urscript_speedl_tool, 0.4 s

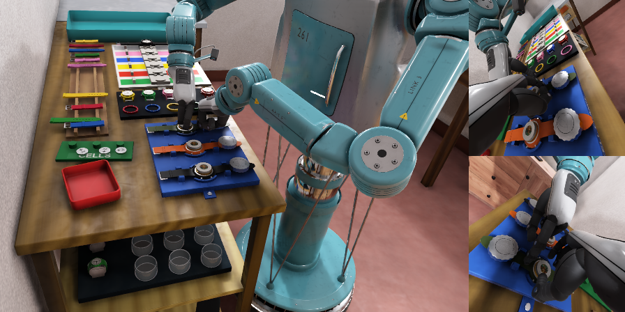R -72 467 784, 0 100 0, 11 0 -99, 21, tips 16 22 106, 17 72 107, 6 44 75. L -6 471 740, -3 100 3, 66 4 -75, 0, tips 33 -78 94, 29 -111 120, 5 -40 64. Base. Camera 1297, 6 57 82, 99 -11 0

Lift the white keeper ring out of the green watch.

speedl(in_tool([-0.001, 0.000, 0.009, 0.00, 0.00, 0.00]), a=5) # right
rq_move(199) # right
set_thumb([0.000, 0.003, 0.000]) # right
set_index([0.000, -0.003, 0.000]) # right
set_middle([0.000, 0.000, 0.000]) # right
speedl(in_tool([0.000, 0.000, 0.000, 0.00, 0.00, 0.00]), a=5) # left
rq_move(255) # left
set_thumb([0.000, 0.000, 0.000]) # left
set_index([0.000, 0.003, 0.001]) # left
set_middle([0.000, 0.000, 0.000]) # left
set_base([0.000, 0.000, 0.000])
